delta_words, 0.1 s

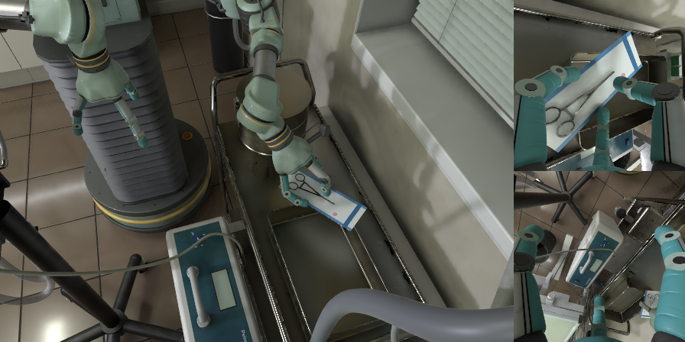R -292 595 571, 0 100 0, 96 0 29, 142, tips 0 -82 147, 71 41 147, -71 41 147. L 137 752 500, 56 76 -32, 55 -64 -54, 56, tips 0 29 144, 38 -13 146, -37 -13 146. Camera 1612, 0 80 59, 100 0 0

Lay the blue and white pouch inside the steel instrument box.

R right 0 tipaway 0 L left 1 up 3 near 30 tipaway 1 cw 11 tipright 2 close 15t500500500i481503495m520503495
